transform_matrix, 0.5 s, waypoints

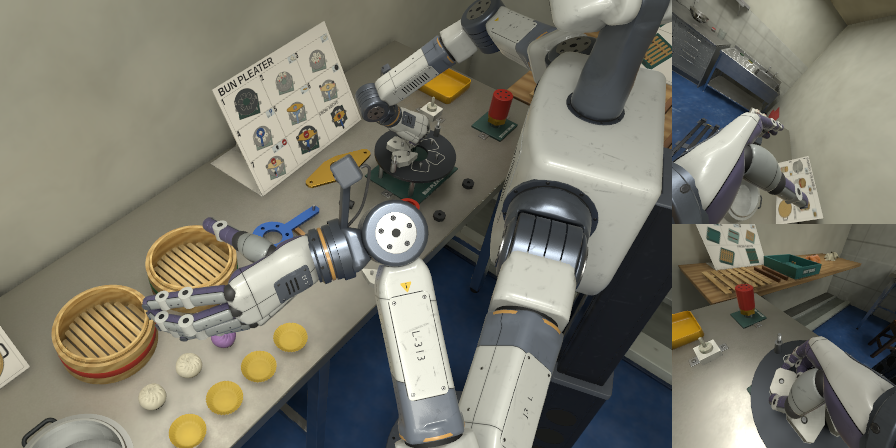R 393 -525 93, 8 -49 -87, -99 -15 0, 26, tips 14 18 124, 14 73 126, 7 45 63, -10 43 56, -22 42 51. L 438 474 666, 98 -4 -22, -3 -100 4, 96, tips 15 12 123, 21 -106 124, 4 -106 125, -13 -107 122, -28 -104 102. Base. Camera 158 839 1220, 20 -64 -74, -94 -35 4
right matrix: 0.132 -0.988 0.077 0.393 -0.857 -0.153 -0.492 -0.525 0.498 -0.001 -0.867 0.093; gripper: 0.026; thumb: 0.014 0.018 0.124; index: 0.014 0.073 0.126; middle: 0.007 0.045 0.063; ring: -0.010 0.043 0.056; little: -0.022 0.042 0.051
left matrix: 0.220 -0.028 0.975 0.438 0.034 -0.999 -0.036 0.474 0.975 0.041 -0.219 0.666; gripper: 0.096; thumb: 0.015 0.012 0.123; index: 0.021 -0.106 0.124; middle: 0.004 -0.106 0.125; ring: -0.013 -0.107 0.122; little: -0.028 -0.104 0.102
base: 0.000 0.000 0.000

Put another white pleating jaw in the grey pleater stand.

right matrix: 0.133 -0.988 0.077 0.393 -0.857 -0.153 -0.492 -0.526 0.498 0.000 -0.867 0.093; gripper: 0.033; thumb: 0.015 0.014 0.124; index: 0.015 0.079 0.125; middle: 0.007 0.044 0.069; ring: -0.010 0.041 0.062; little: -0.022 0.041 0.055
left matrix: 0.220 -0.028 0.975 0.438 0.034 -0.999 -0.036 0.474 0.975 0.041 -0.219 0.667
